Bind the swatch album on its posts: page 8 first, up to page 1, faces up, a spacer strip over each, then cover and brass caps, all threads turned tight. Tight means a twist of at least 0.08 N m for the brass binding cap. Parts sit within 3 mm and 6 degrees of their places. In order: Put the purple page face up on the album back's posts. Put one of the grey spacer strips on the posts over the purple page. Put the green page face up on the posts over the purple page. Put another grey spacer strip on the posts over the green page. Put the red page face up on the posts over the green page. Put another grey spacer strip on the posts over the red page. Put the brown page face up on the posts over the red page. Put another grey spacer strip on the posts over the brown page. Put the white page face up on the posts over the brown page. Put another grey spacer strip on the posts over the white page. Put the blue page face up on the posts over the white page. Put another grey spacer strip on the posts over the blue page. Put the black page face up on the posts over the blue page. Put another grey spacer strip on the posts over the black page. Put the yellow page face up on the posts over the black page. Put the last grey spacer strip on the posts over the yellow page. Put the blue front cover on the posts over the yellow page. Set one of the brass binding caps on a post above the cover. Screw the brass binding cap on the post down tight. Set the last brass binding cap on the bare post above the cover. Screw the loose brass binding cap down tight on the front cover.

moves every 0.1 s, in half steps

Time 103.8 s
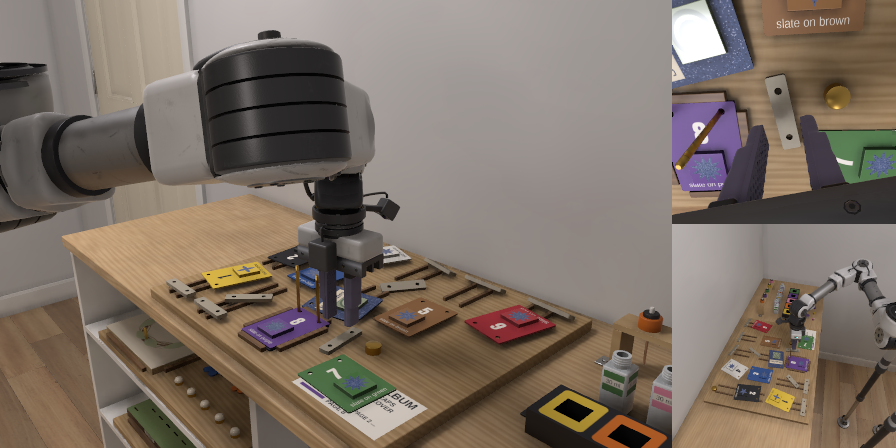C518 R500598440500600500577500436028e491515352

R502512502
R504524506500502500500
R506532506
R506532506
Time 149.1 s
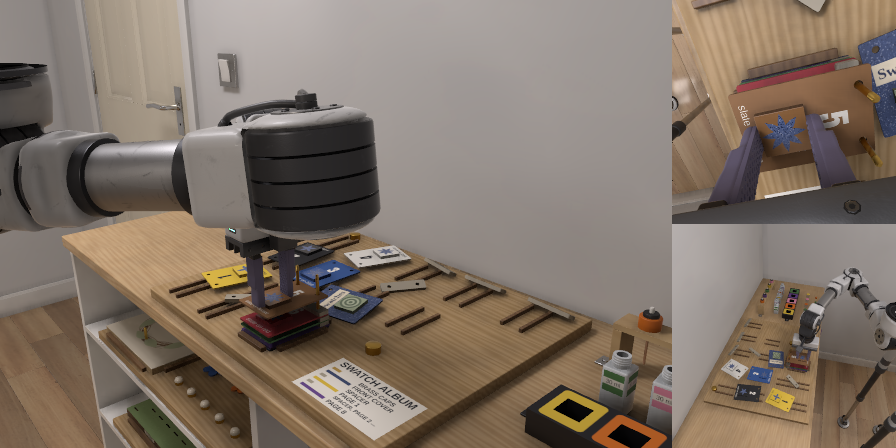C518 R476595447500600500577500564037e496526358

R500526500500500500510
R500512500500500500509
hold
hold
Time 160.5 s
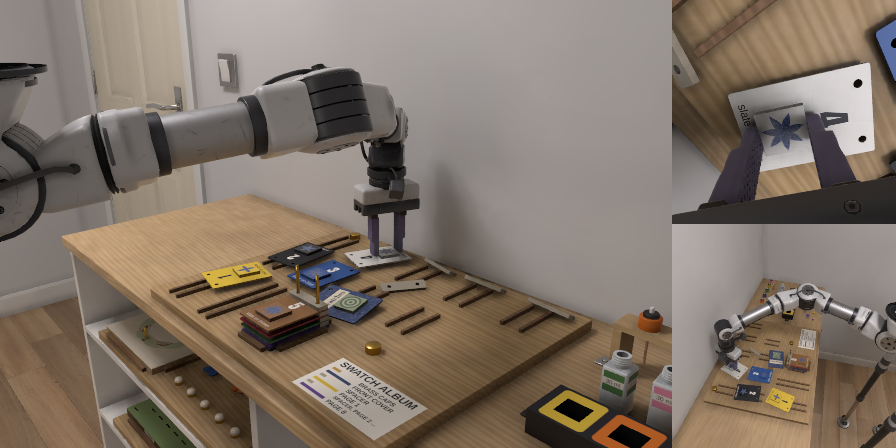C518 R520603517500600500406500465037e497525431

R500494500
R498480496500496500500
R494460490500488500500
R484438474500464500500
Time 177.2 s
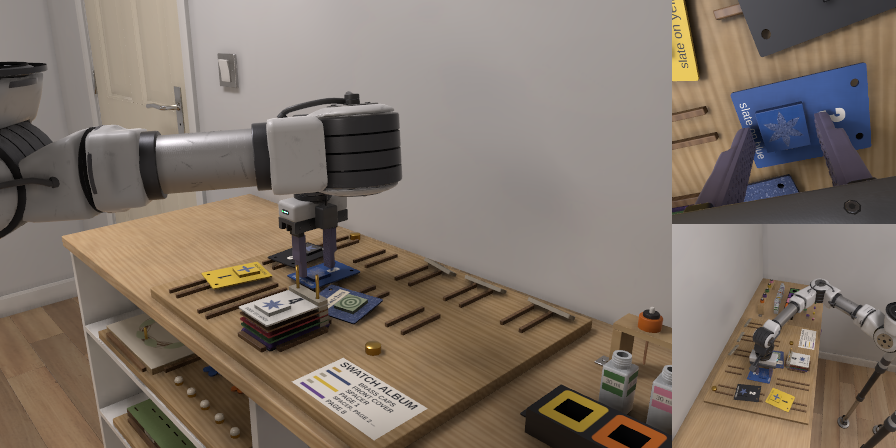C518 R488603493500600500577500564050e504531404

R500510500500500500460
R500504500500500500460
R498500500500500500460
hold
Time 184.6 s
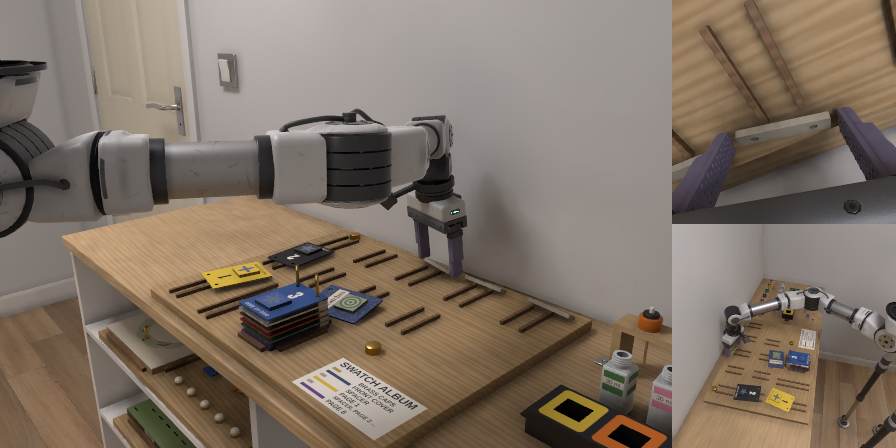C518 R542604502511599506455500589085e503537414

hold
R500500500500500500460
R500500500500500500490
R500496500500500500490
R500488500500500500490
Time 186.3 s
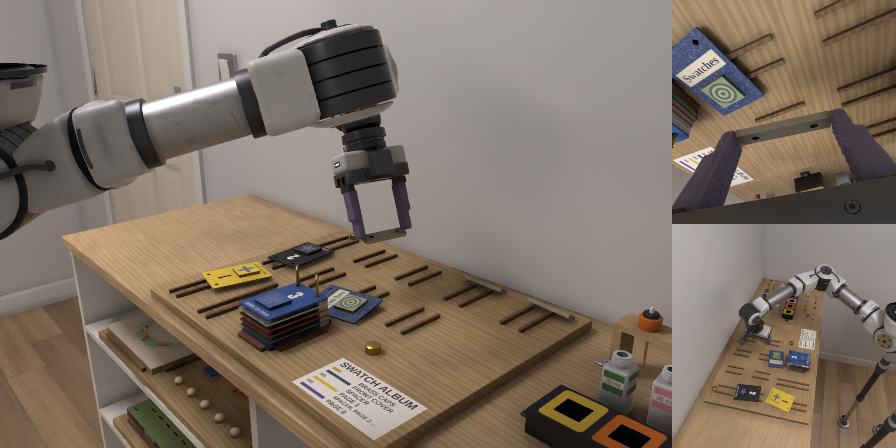C518 R514580475516592464591500541074e501513406

R425498439480606498500e492472506
R423498443480606500500
R423498445482606504500
R421500446482604506500
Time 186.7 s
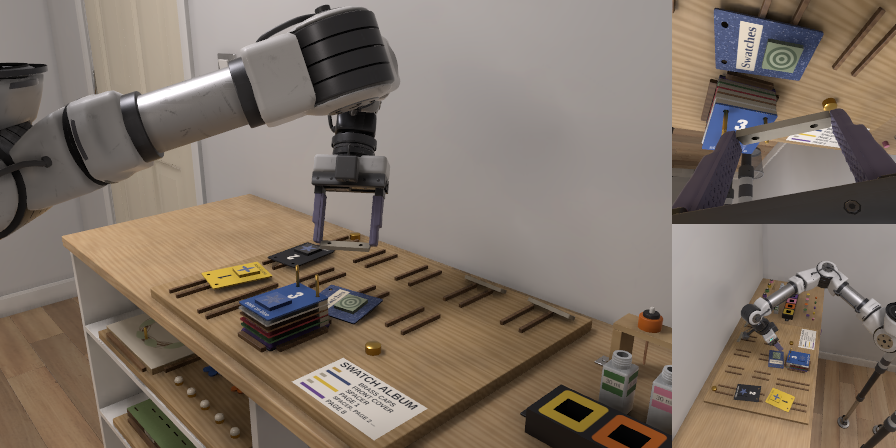C518 R499579464485587452595500469074e501510404

R425506453484600508500
R433512461486588510500
R453516473492562510500
R474518486496536506500
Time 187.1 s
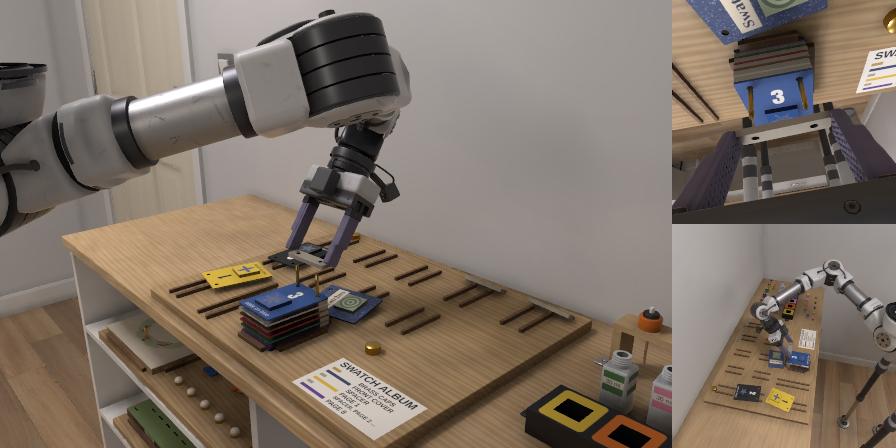C518 R488582457457581461567500426074e501511393

R490512496498516502500
hold
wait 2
R500504500
R500508502
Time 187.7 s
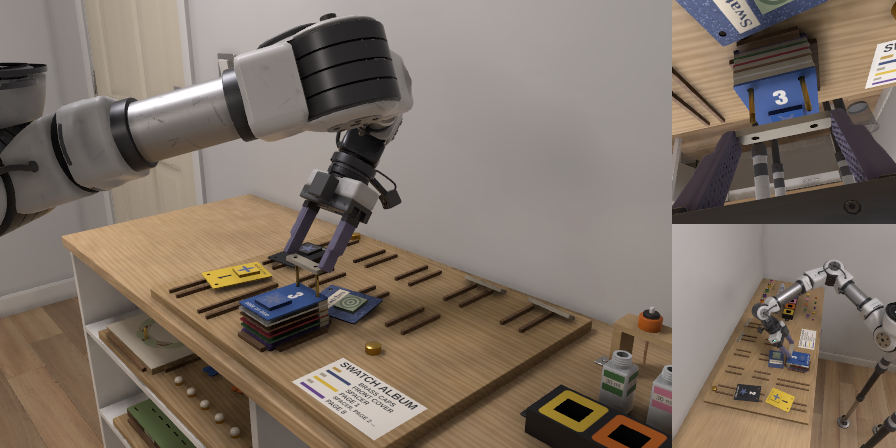C518 R487583456455581462564500423074e501512391

R500510502
R502510502
R502510502
R500510502
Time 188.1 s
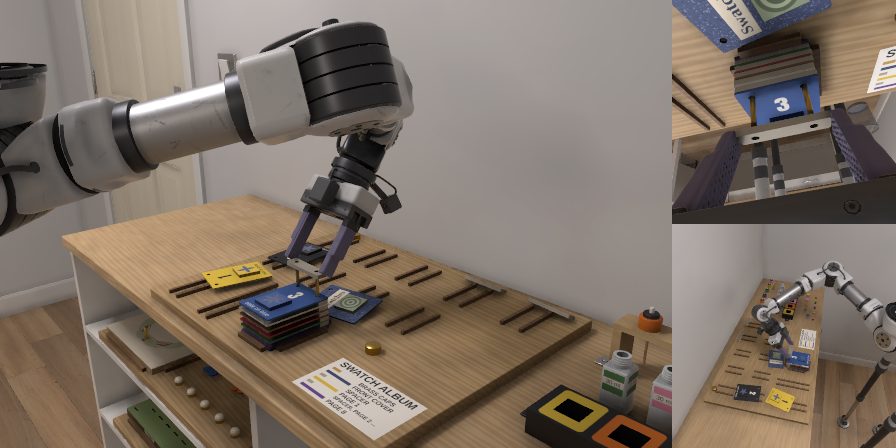C518 R487585457455581462564500423074e502513392

R500510500
R500512500
R500512500
R500510500
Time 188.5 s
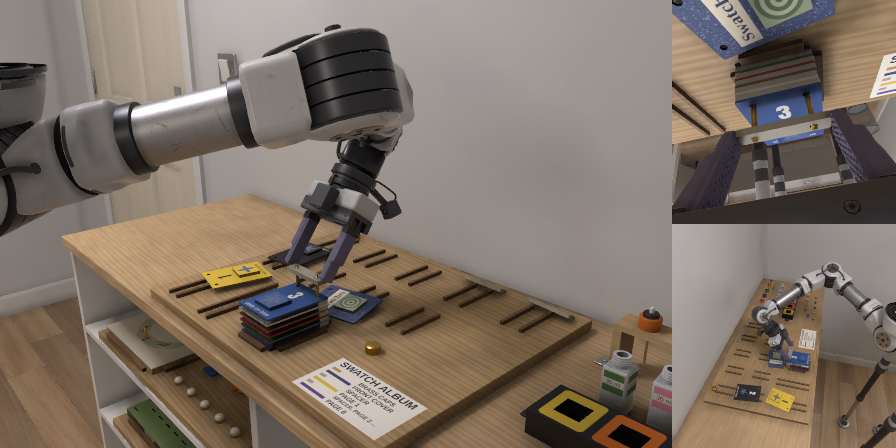C518 R487587457455581462564500423074e502514392

hold
hold
hold
R500504500
R500512500
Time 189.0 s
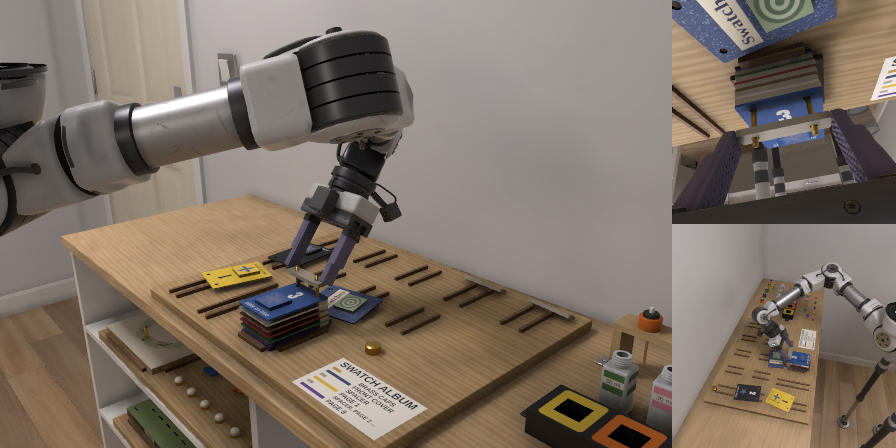C518 R487588457455581462564500423074e502515392

R500520500
R500524500
R500520500
R500514500500500500510
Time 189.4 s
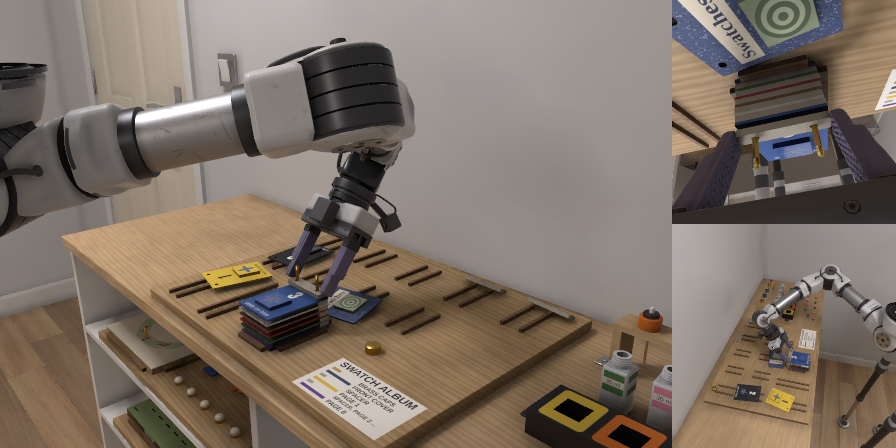C518 R487593457455581462564500423074e503517393

R500506500502500500509
hold
hold
hold
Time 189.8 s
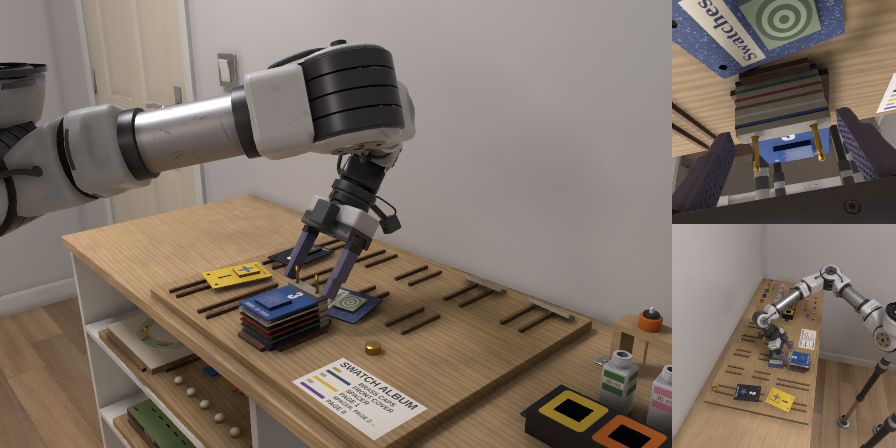C518 R487593457455581463564500423083e503517392

hold
R500496500
R500474500
R500450500
R500432502
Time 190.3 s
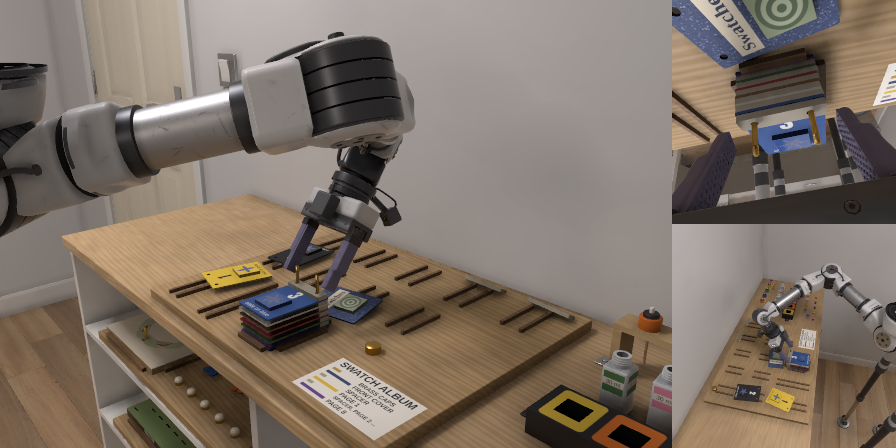C518 R487588457455581463564500423083e502515392

R500434506500504500500
R499456528502516494500
R497486552506530488500
R494506584510550482500
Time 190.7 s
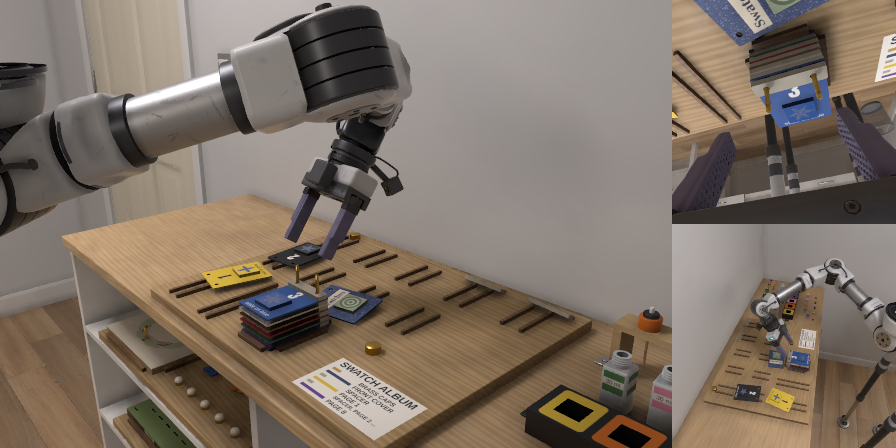C518 R487579462455584469555500417083e501509392

R496516608512564476467
R498524622511572470500
R500532624507574466500e497494548
R502540622503576466500e495496562
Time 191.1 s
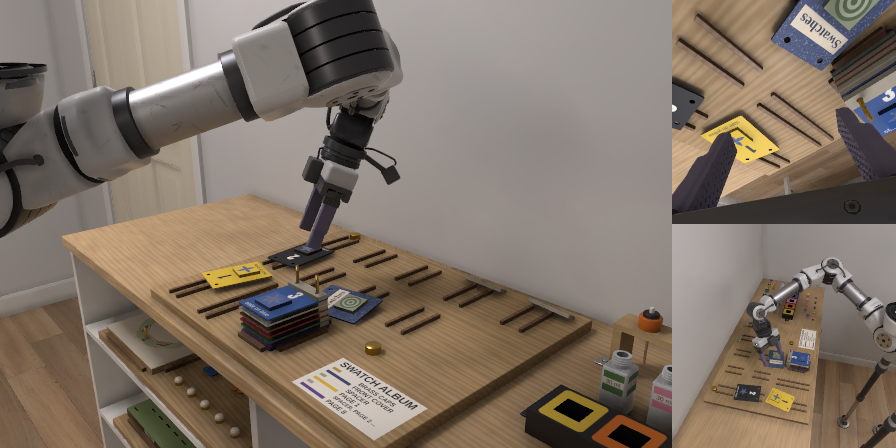C518 R486583485464593495512499401076e500507399

R502544620501576466500e493502576
R502544618497576466500e486500596
R502542616493574468500e474496616
R502536608489570470500e462492625
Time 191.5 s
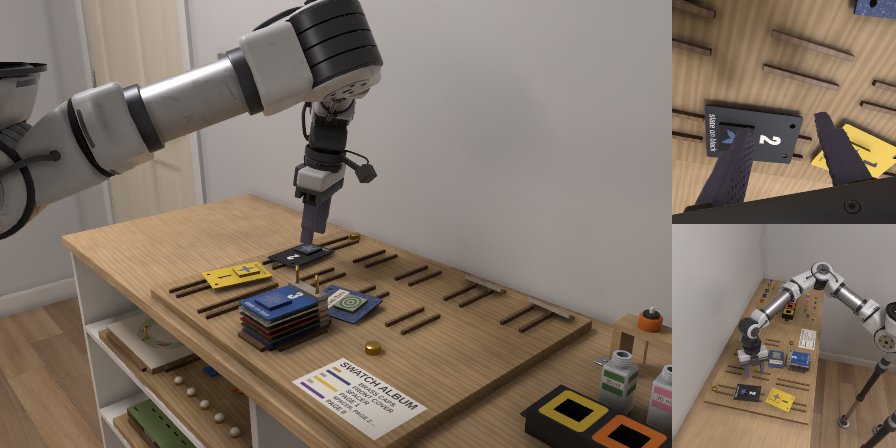C518 R487592508485599505460499408050e497507418

R502528594486562474500
R503518564490544482500
R503510536494526490500
hold
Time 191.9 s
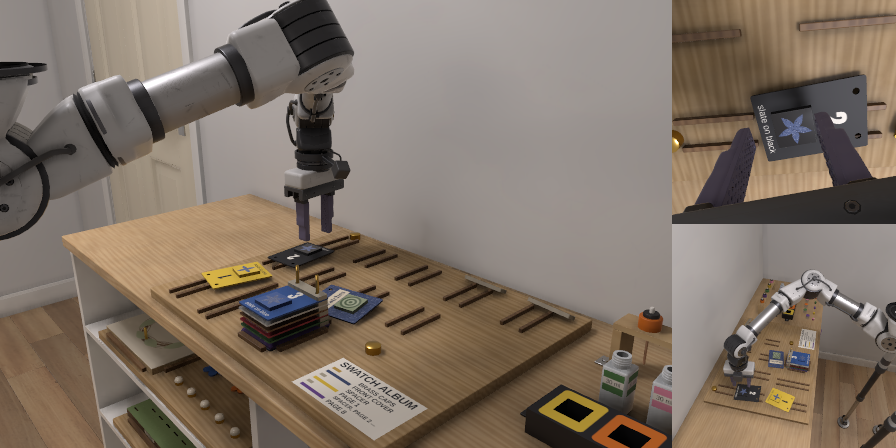C518 R487596522499600501433500426050e491507436

R500500504
R500500500
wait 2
R492512500
R482524502500502500500
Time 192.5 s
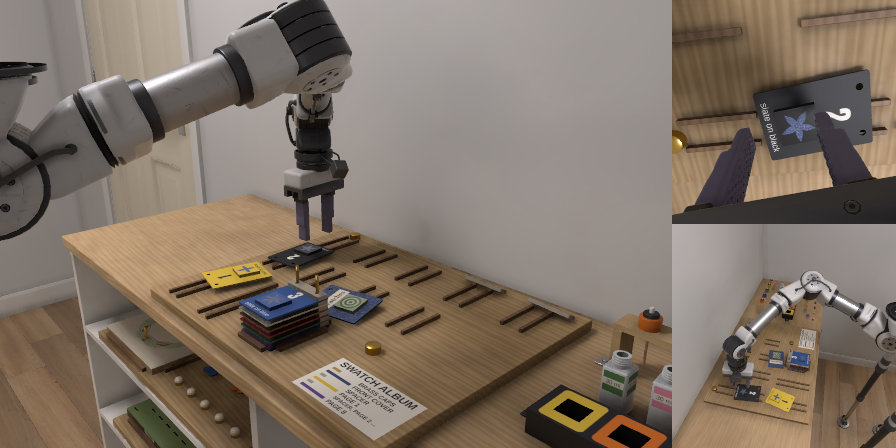C518 R486596523500600500432500427050e490507437

R478532504
R482530504
R490526500
R496518500500500500460
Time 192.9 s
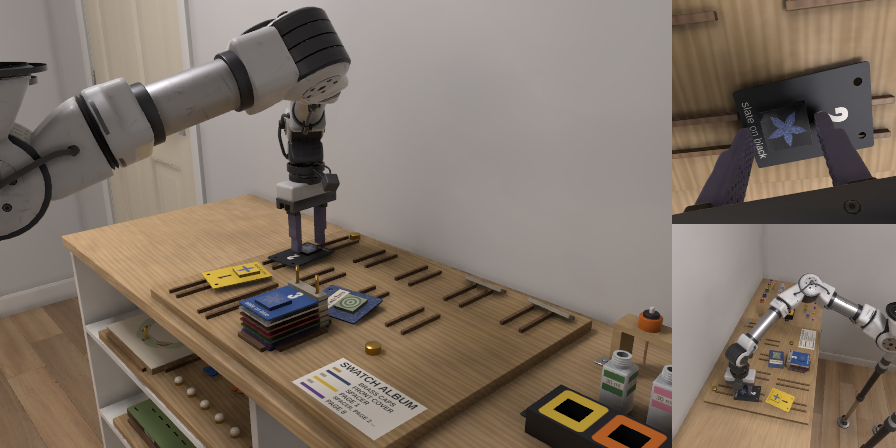C518 R483602523500600500431500427050e490510439

R498510500500500500460
R500504500500500500460
R500500500
R500498500500500500460
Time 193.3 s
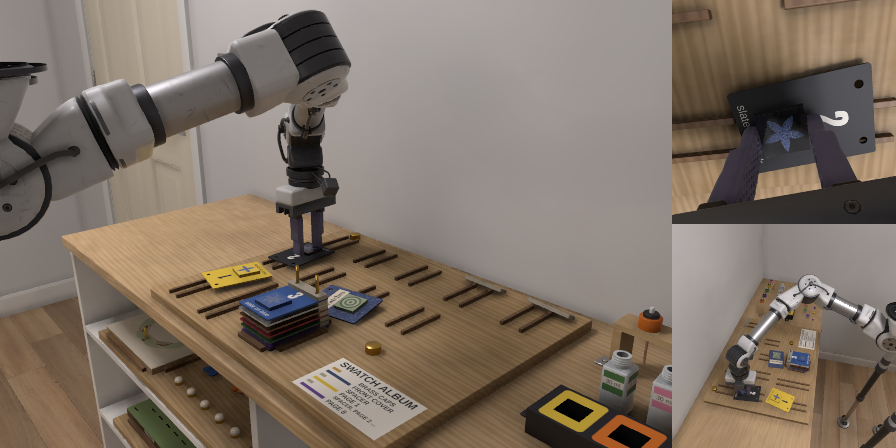C518 R483604523500600500431500427037e490510439

hold
hold
R500496500
R500488500
R500470492500492500500
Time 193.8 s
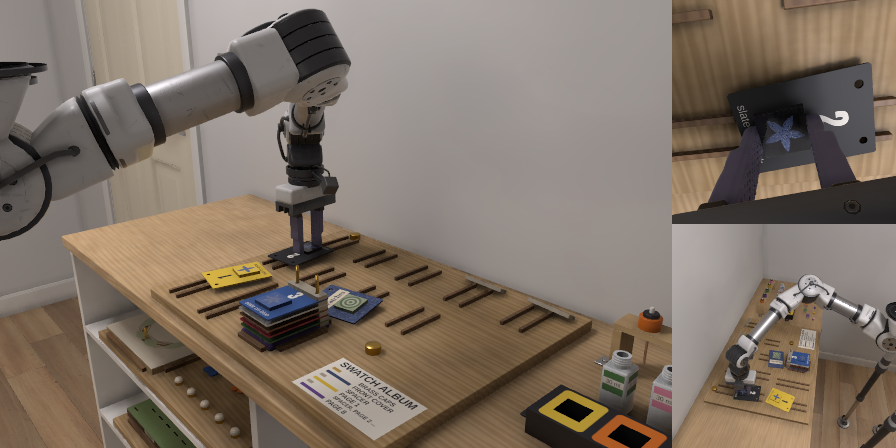C518 R483603523500600500431500427037e490510439

R498450480500478500500
R497430454500448500500e523482440
R493418428500418500500e540498409
R492420406500394500500e542502391
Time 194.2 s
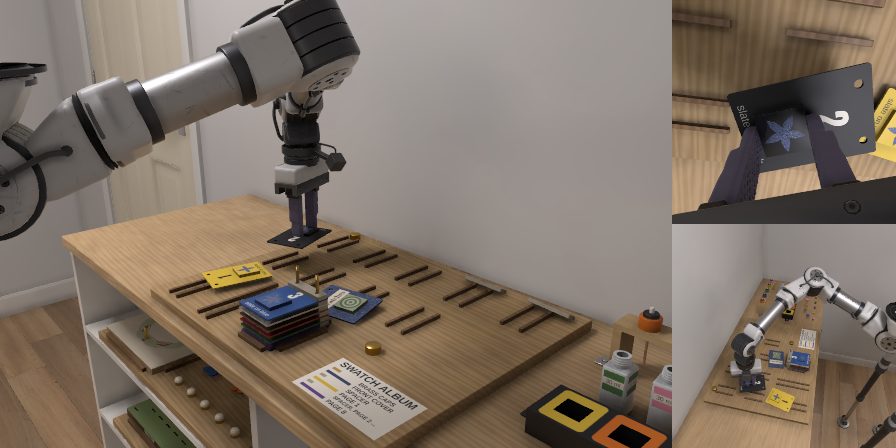C518 R482590515500600500459500409037e494506428

R490432396500380500500e538512389
R490454390498376500500e532518389
R490474390498376502500
R490490390498376502500
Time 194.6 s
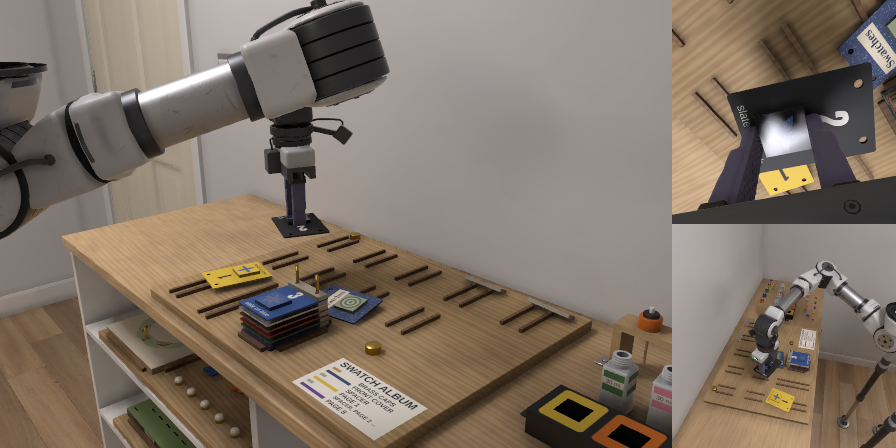C518 R480580494500600500540500408037e500508405

R488498390498374500500
R488500390500374500500
R488502390500376502500
R490502390498376502500
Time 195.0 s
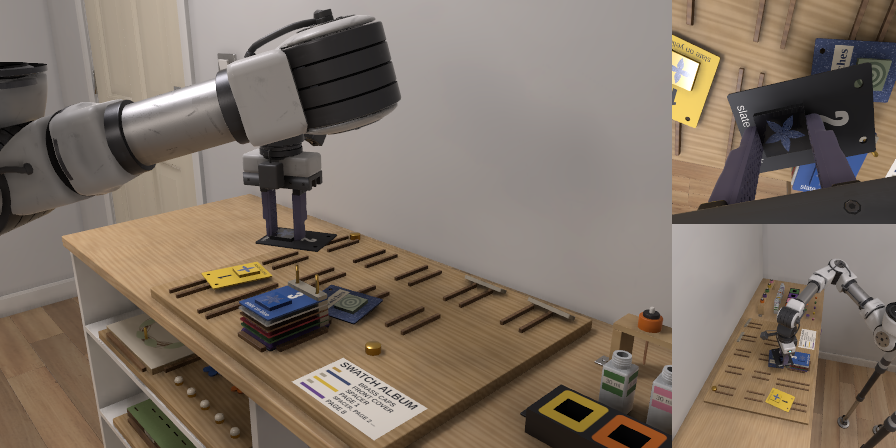C518 R478579472500600501596500471037e501512383

R490502392498378500500
R490508400498384500500e476520398
R492518412498398502500e474522407
R493522438498428502500
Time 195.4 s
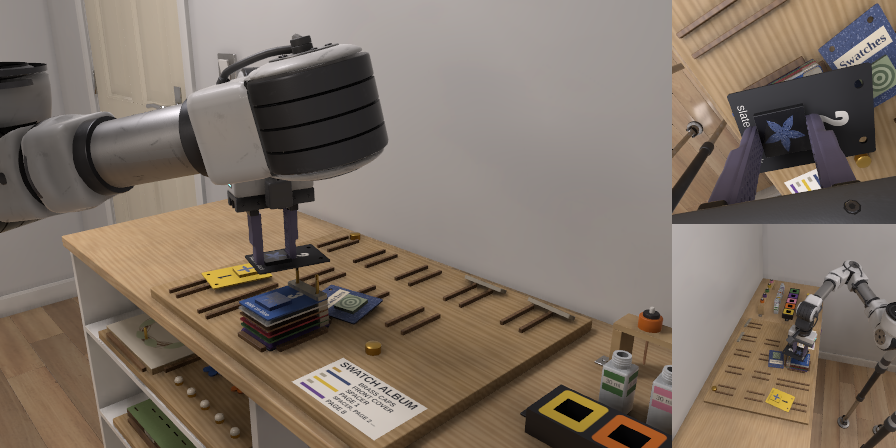C518 R476581451500600500588500548037e496517362

R497522466500458500500
R498514488500482500500
hold
hold
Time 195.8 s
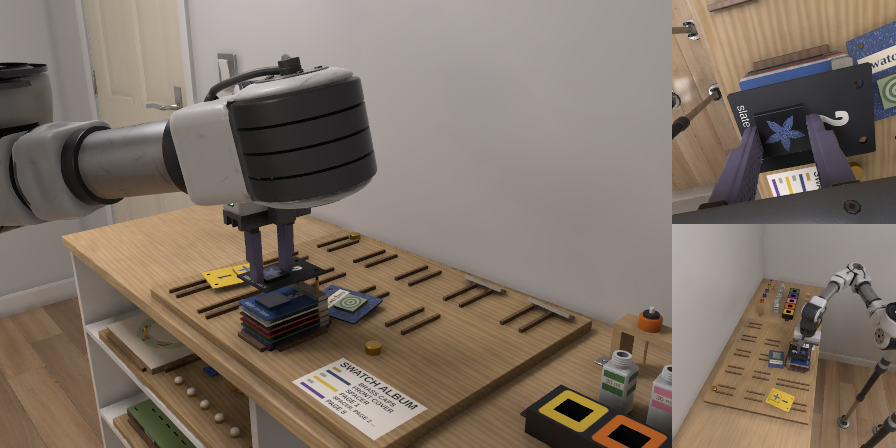C518 R476584447500600500577500564037e495519358

hold
R500502500500500500500
R500506498500498500500
R500510498
R500512498
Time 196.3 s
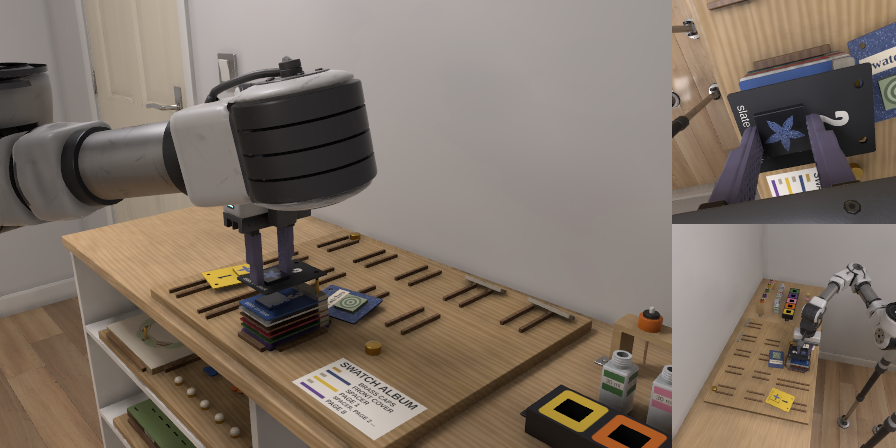C518 R476585447500600500576500564037e495520358

R500512500
R500512500
R500510500
hold
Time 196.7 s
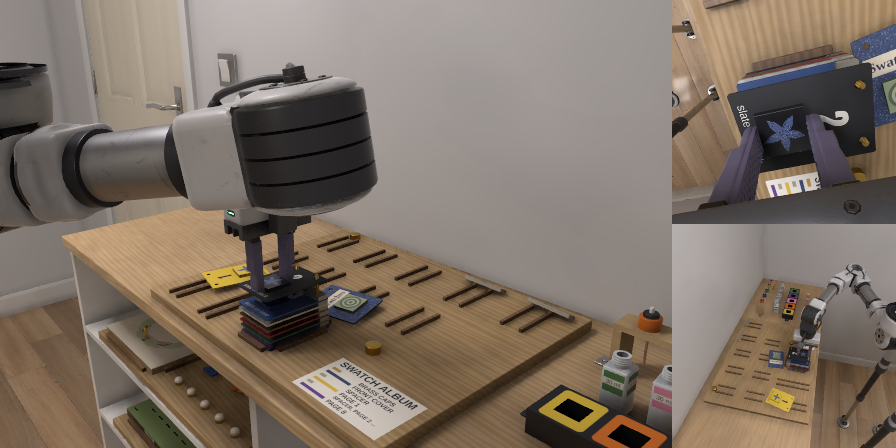C518 R476588446500600500576500564037e495521358

hold
hold
R500504500
R500508500
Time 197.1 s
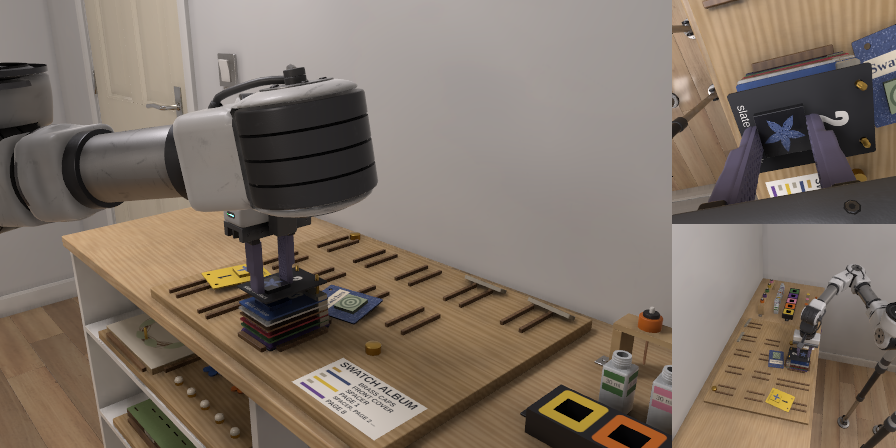C518 R476588446500600500577500564037e495521358

R500516500
R500520500
R500516500
R500510500500500500510
